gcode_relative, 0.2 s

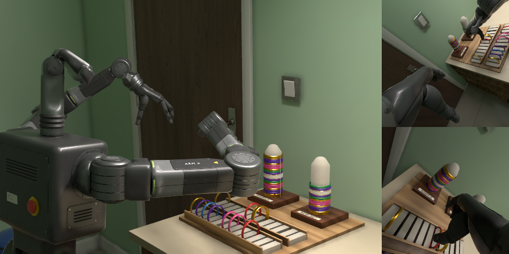R 599 -226 142, 1 -17 -99, 95 -30 6, 52, tips 15 1 125, 15 92 126, 6 43 74, -10 40 66, -21 39 60. L 566 155 294, 0 0 -100, -73 68 0, 96, tips 15 12 123, 21 -106 124, 4 -106 125, -13 -107 122, -28 -104 102. Base. Camera -743 -1186 691, 73 65 -22, 66 -75 -3

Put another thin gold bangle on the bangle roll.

T1 G91 G1 X-1.6 Y41.7 Z-2.1 A-7.3 B3.6 C0.8 S51.9
T2 G91 G1 X-0.1 Y0.4 Z0.0
